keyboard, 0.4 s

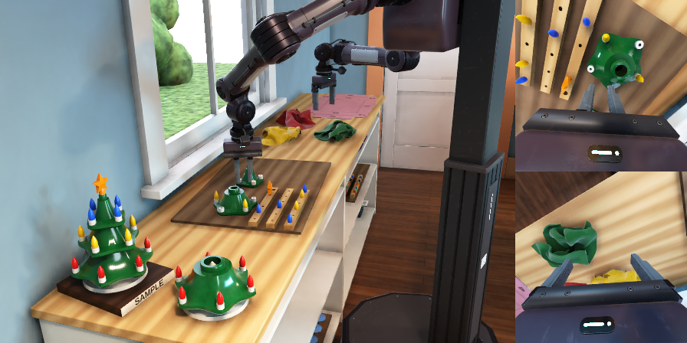R 252 461 1978, 0 100 0, -64 0 -77, 110. L -63 537 1379, -1 100 1, -100 -1 -5, 24. Base. Camera 626, -1 35 94, 100 4 0

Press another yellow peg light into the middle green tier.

L> d77 r2 s50 e8
